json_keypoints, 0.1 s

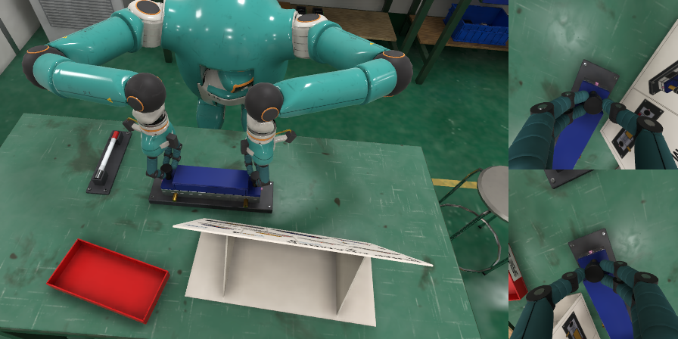R 514 -109 106, 0 0 -100, -95 31 -1, 19, tips 0 -19 146, 12 17 146, -12 17 146. L 512 112 106, 0 1 -100, 93 36 0, 19, tips 0 20 145, 12 -14 145, -12 -17 145. Base. Camera 971 96 757, -59 1 -81, -6 100 6
{"right": {"points": [512.9, -108.9, 225.6, 531.9, -115.4, 105.7, 495.1, -103.3, 105.5], "thumb": [0.0, -18.7, 145.5], "index": [11.5, 17.4, 146.1], "middle": [-11.5, 17.0, 146.2]}, "left": {"points": [511.8, 111.1, 225.6, 530.2, 118.9, 105.6, 493.9, 105.1, 105.5], "thumb": [0.0, 20.2, 144.7], "index": [11.5, -14.5, 145.4], "middle": [-11.5, -17.1, 145.3]}, "base": [0.0, 0.0, 0.000]}

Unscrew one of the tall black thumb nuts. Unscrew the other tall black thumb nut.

{"right": {"points": [511.8, -108.7, 226.6, 524.3, -106.9, 106.7, 500.7, -110.8, 106.6], "thumb": [0.0, -2.7, 138.5], "index": [11.5, 7.2, 142.5], "middle": [-11.5, 8.0, 142.4]}, "left": {"points": [511.0, 108.2, 225.6, 518.7, 117.9, 105.6, 502.8, 100.2, 105.5], "thumb": [0.0, 7.1, 139.7], "index": [11.5, -5.9, 142.7], "middle": [-11.5, -9.1, 142.4]}, "base": [0.0, -0.2, 0.000]}
